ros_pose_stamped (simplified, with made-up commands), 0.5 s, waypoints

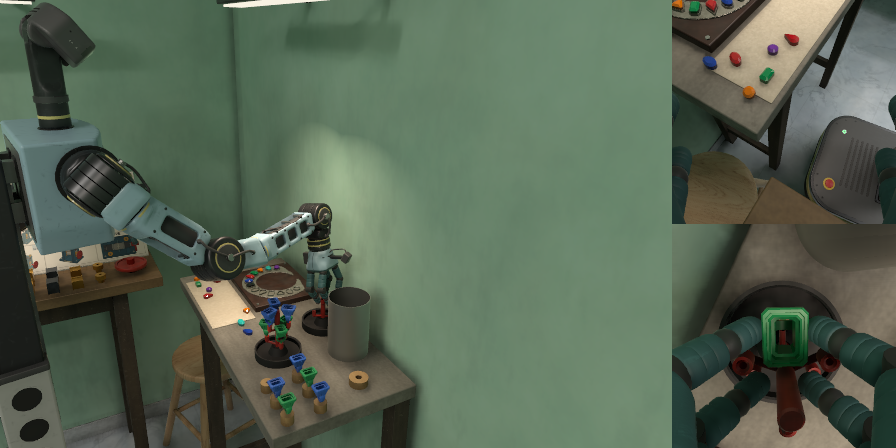R 576 -259 87, 3 -22 -98, -93 -36 5, 22, tips 19 -18 131, 19 20 131, -19 16 130, -19 -16 130. L 312 283 156, 27 -76 -59, -93 -37 5, 112, tips 19 66 131, 19 -66 131, -19 -66 131, -19 66 131. Base. Camera -127 -1200 741, 57 74 -36, 80 -61 2
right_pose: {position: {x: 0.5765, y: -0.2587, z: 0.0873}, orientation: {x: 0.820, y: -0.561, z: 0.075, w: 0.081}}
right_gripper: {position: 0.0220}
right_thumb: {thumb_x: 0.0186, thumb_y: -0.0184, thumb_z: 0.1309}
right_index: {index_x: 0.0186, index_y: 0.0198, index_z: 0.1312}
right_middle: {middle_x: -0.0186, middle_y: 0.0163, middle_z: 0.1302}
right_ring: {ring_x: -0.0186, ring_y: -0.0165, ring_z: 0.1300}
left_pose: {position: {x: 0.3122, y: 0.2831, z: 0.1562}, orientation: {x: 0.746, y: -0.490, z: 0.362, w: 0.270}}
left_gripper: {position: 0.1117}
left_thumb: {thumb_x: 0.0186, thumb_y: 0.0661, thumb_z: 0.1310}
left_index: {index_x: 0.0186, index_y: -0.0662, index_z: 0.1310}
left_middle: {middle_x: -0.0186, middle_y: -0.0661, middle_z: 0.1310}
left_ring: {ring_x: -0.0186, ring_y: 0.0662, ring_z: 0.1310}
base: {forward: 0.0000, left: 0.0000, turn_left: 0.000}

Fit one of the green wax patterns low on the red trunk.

right_gripper: {position: 0.0299}
right_thumb: {thumb_x: 0.0186, thumb_y: -0.0226, thumb_z: 0.1311}
right_index: {index_x: 0.0186, index_y: 0.0240, index_z: 0.1311}
right_middle: {middle_x: -0.0186, middle_y: 0.0203, middle_z: 0.1302}
right_ring: {ring_x: -0.0186, ring_y: -0.0205, ring_z: 0.1300}
left_pose: {position: {x: 0.3122, y: 0.2827, z: 0.1563}, orientation: {x: 0.746, y: -0.490, z: 0.361, w: 0.270}}
base: {forward: 0.0001, left: -0.0001, turn_left: 0.000}
